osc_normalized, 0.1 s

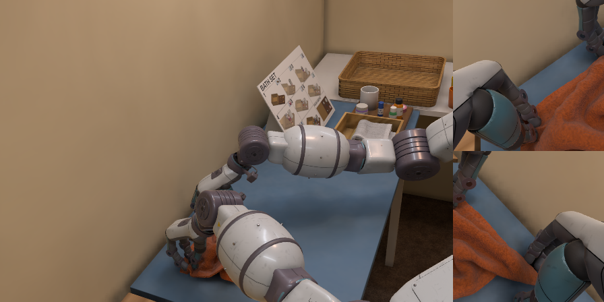R 883 -43 820, 0 1 -100, 94 33 0, 47, tips 21 24 153, 30 91 155, 6 91 154. L 871 148 823, 2 0 -100, -100 9 -2, 0, tips 21 -46 154, 34 -62 154, 6 -64 155. Camera 343 943 1693, 38 -77 -50, -91 -40 -8

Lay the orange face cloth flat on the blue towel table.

[0.000, 0.000, 0.000, 0.000, 0.000, 0.000, 0.37, 0.000, 0.006, 0.000, 0.000, -0.006, 0.000, 0.000, -0.012, 0.000, 0.000, 0.000, 0.000, 0.000, 0.000, 0.000, 1.00, 0.000, 0.000, 0.000, 0.000, 0.000, 0.000, 0.000, 0.000, 0.000]
